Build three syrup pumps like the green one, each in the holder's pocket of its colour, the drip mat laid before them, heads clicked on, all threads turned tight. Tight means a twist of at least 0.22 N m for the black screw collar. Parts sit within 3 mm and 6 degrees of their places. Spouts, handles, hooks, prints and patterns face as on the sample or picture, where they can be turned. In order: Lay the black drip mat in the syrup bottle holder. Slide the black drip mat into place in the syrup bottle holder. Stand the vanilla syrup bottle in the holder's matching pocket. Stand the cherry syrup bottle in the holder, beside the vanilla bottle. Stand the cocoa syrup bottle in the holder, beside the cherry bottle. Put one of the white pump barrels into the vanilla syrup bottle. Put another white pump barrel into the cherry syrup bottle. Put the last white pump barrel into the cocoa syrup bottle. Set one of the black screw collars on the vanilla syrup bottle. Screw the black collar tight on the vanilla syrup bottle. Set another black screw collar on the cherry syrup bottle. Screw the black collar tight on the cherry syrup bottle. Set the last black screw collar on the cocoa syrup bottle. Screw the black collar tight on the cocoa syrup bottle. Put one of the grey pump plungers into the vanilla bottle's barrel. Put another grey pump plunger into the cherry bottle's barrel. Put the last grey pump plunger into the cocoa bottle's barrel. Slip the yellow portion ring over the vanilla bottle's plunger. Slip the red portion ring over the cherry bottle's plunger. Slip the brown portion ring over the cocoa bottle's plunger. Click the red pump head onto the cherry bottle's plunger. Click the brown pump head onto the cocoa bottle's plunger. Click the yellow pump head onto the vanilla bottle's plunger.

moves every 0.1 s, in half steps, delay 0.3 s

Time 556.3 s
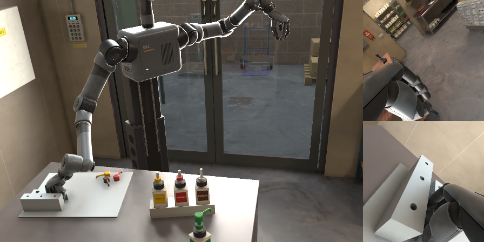C526 R341753595499600505403498525011t516526623i525564625m506544574r487540566e370673671 L616618724499600499412500548005t517464624i524443625m506443625r487460567e554619801

R500460500500498500500m500500497e480490511
R502450501500492500500m500500497r500500497e473486517
R504446500502486501500e474486522
R516442498500476500500m500500497r500500497e472486525
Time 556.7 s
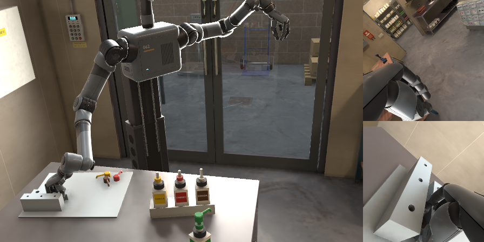C526 R341750595500600505403498525010t516527623i525564625m506544570r487540562e370673671 L616618724499600499412500548005t517464624i524443625m506443625r487460567e554619801

R535442495500468500500e473484528
R556444491500464500500e478484521
R573446487501462498500m500501498r500501499
R587448484503462499500
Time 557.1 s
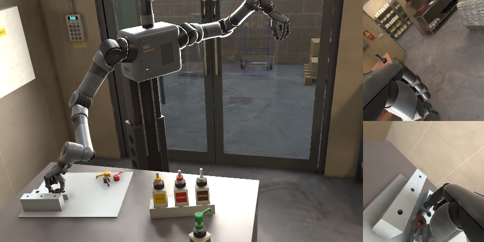C526 R344738594499600505401498511010t516527623i525564625m506544567r487541559e364670676 L616618724499600499412500548005t517464624i524443625m506443625r487460567e554619801

R596452483502464501500
R604454480500466500500m500500499r500501499
R603460482501470498500e506502474
R603464482501472498500e511502468
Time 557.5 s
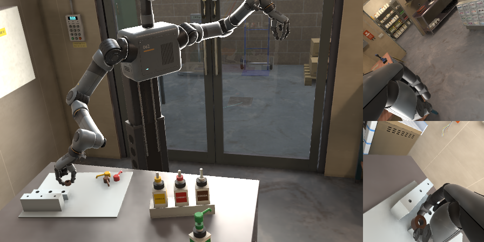C526 R361727591497600505401498484011t516527623i525564625m506545564r487541558e360667679 L616618724499600499412500548005t517464624i524443625m506443625r487460567e554619801

R605466481500472500500e518506462
R605468481500472500500e524508458
R607470482501474498500e530508454
R607472482501474498500e535508452
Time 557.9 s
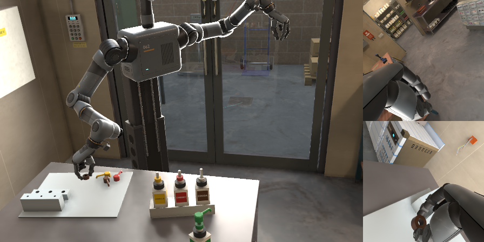C526 R383718587496600504408498462011t516527623i525564625m506545564r487542557e362668674 L616618724499600499412500548005t517464624i524443625m506443625r487460567e554619801

R607472482501474498500e540508450
R609474483500474500500e545508449
R609476483500474500500e549506449
R609476483501476498500e554506449
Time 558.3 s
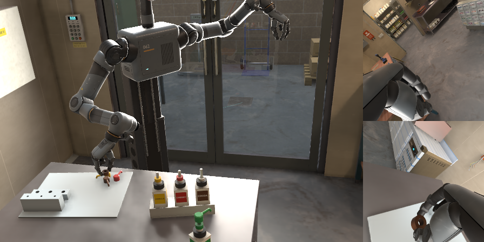C526 R406712583496600504417499444011t516527623i525564625m506545564r487542557e368669664 L616618724499600499412500548005t517464624i524443625m506443625r487460567e554619801

R610476481501476498500e558502450
R610478481501474498500e559500451
R609480483500474500500e562496454
R609482483500474500500
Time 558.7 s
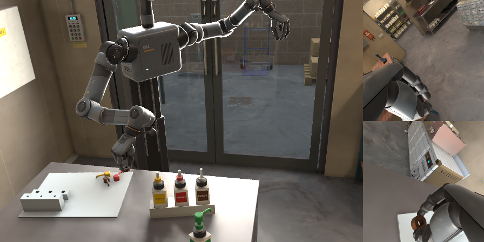C526 R430707579495600504429499430011t516527623i525564625m506545564r487542557e379671653 L616618724499600499412500548005t517464624i524443625m506443625r487460567e554619801

R609482483499472497500
R607484482499470497500
R610484481501470498500
R610486481500470500500
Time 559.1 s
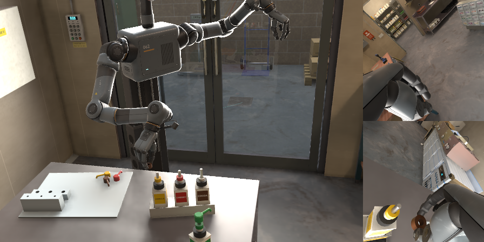C526 R453703575494600503444499417011t516527623i525564625m506545564r487542557e393670643 L616618724499600499412500548005t517464624i524443625m506443625r487460567e554619801

R609488483498468499500
R605492483499464497500e556474474
R599496485501462498500e551472476
R586500486501462498500
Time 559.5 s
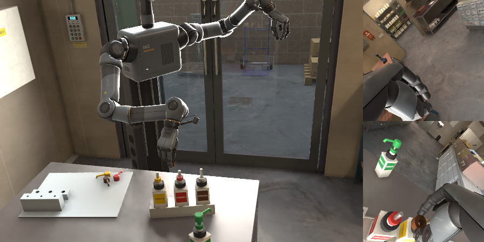C526 R477700571493600502464499407011t516527623i525564625m506545564r487542557e408667636 L616618724499600499412500548005t517464624i524443625m506443625r487460567e554619801

R570504488501462498500
R549506492499466497500
R530508495499470497500
R514510497501476498500
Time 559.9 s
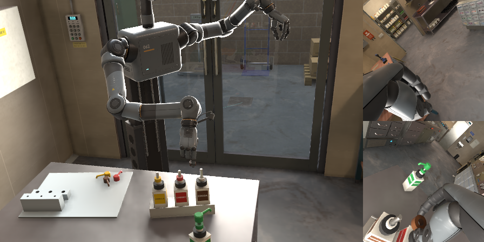C526 R498699568493600501490500400011t516527623i525564625m506545564r487542557e420661631 L616618724499600499412500548005t517464624i524443625m506443625r487460567e554619801

R503508499501484498500
hold
R498502499
hold
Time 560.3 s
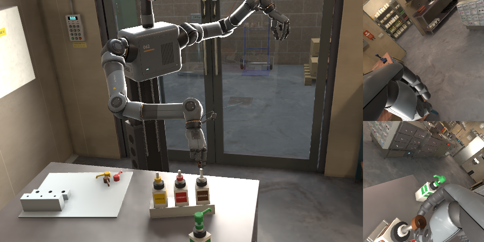C526 R504701567494600500511500401011t516527623i525564625m506545564r487542557e422660630 L616618724499600499412500548005t517464624i524443625m506443625r487460567e554619801

R500500500500500500500 L500500500
R502502501
R501510503498500499500
R501516503496500498500
